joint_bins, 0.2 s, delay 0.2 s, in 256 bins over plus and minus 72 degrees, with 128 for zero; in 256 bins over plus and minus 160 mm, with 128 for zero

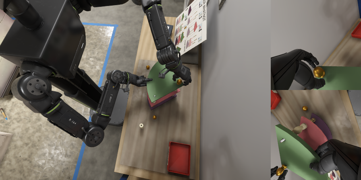R joints 32 28 -74 123 -9 -77 -116, 463 -2 234, 95 31 2, 2 1 -100, 7, tips 12 30 104, 20 49 105, 5 49 105, -9 36 47, -18 35 42. L joints 97 14 -116 82 63 -50 71, 613 0 265, -1 1 -100, -98 22 1, 38, tips 12 -14 105, 20 -65 105, 5 -65 106, -8 -34 55, -18 -33 48. Torso joints 925. Base. Camera 491 -308 941, -14 32 -94, 98 17 -8

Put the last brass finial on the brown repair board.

128 128 128 128 128 128 128 0 128 128 128 128 128 128 128 128 128 128 128 128 128 128 128 115 128 148 111 160 113 55 112 128 125 128 128 129 128 128 129 128 128 128 128 128 128 128 128 128 128 128
